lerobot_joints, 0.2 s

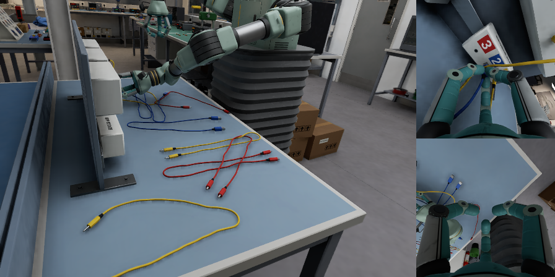R joints 115 51 -102 118 -108 108 24, 420 -245 231, 0 0 -100, -99 -11 0, 26, tips 0 -21 132, 18 11 132, -18 11 133. L joints 76 6 -117 86 25 -96 -36, 665 -13 63, 97 -2 -24, 24 -4 97, 7, tips 0 7 145, 11 -5 145, -13 -8 146. Torso joints 400. Base. Camera 766 1017 384, -41 -79 -46, -90 42 8
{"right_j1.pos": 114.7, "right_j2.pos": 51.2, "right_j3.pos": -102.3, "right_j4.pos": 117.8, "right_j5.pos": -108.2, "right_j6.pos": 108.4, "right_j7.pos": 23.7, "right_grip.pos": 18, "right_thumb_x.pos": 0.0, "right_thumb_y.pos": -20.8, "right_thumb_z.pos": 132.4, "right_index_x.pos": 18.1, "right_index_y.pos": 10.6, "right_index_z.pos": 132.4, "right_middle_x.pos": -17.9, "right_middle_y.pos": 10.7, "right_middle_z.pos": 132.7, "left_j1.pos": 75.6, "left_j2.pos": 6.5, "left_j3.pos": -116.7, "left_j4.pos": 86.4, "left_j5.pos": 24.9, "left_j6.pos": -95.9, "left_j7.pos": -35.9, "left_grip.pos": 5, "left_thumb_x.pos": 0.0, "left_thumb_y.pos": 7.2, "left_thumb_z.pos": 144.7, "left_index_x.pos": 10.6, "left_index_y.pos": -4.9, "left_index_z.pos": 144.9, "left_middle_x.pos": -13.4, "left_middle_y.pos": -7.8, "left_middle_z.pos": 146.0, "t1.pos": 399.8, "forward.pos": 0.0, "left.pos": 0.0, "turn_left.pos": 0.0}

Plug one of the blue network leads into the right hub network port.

{"right_j1.pos": 114.6, "right_j2.pos": 51.1, "right_j3.pos": -102.4, "right_j4.pos": 117.5, "right_j5.pos": -108.2, "right_j6.pos": 108.4, "right_j7.pos": 23.5, "right_grip.pos": 18, "right_thumb_x.pos": 0.0, "right_thumb_y.pos": -20.7, "right_thumb_z.pos": 132.4, "right_index_x.pos": 17.9, "right_index_y.pos": 10.6, "right_index_z.pos": 132.3, "right_middle_x.pos": -18.1, "right_middle_y.pos": 10.8, "right_middle_z.pos": 132.8, "left_j1.pos": 76.3, "left_j2.pos": 6.0, "left_j3.pos": -117.3, "left_j4.pos": 83.3, "left_j5.pos": 24.2, "left_j6.pos": -92.4, "left_j7.pos": -36.8, "left_grip.pos": 0, "left_thumb_x.pos": 0.0, "left_thumb_y.pos": -3.4, "left_thumb_z.pos": 138.9, "left_index_x.pos": -4.9, "left_index_y.pos": 3.1, "left_index_z.pos": 135.3, "left_middle_x.pos": 3.7, "left_middle_y.pos": 1.9, "left_middle_z.pos": 136.1, "t1.pos": 399.8, "forward.pos": 0.1, "left.pos": 0.0, "turn_left.pos": 0.0}
